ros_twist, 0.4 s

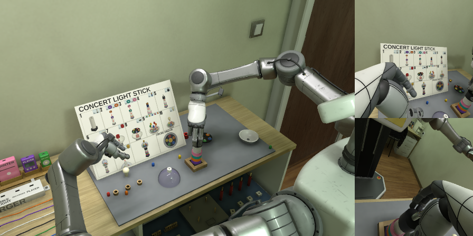R 607 -2 151, 0 1 -100, -70 71 0, 50, tips 13 17 134, 26 83 135, 7 84 135, -11 43 67. L 609 322 245, -11 -69 -71, -99 16 0, 13, tips 15 -30 134, 16 -71 135, 7 -47 80, -11 -43 71. Base. Camera -137 686 986, 64 -50 -59, -60 -80 3

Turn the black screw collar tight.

right_twist: {linear: {x: 0.002, y: 0.000, z: 0.001}, angular: {x: 0.01, y: -0.01, z: 2.18}}
right_gripper: {position: 0.050}
right_thumb: {thumb_x: 0.000, thumb_y: 0.003, thumb_z: 0.000}
right_index: {index_x: 0.000, index_y: 0.000, index_z: 0.000}
right_middle: {middle_x: 0.000, middle_y: 0.000, middle_z: 0.000}
right_ring: {ring_x: 0.000, ring_y: 0.001, ring_z: 0.006}
left_twist: {linear: {x: -0.001, y: 0.001, z: 0.000}, angular: {x: 0.00, y: 0.00, z: 0.00}}
left_gripper: {position: 0.013}
left_thumb: {thumb_x: 0.000, thumb_y: 0.000, thumb_z: 0.000}
left_index: {index_x: 0.000, index_y: 0.000, index_z: 0.000}
left_middle: {middle_x: 0.000, middle_y: 0.000, middle_z: 0.000}
left_ring: {ring_x: 0.000, ring_y: 0.000, ring_z: 0.000}
cmd_vel: {linear: {x: 0.000, y: 0.000}, angular: {z: 0.000}}
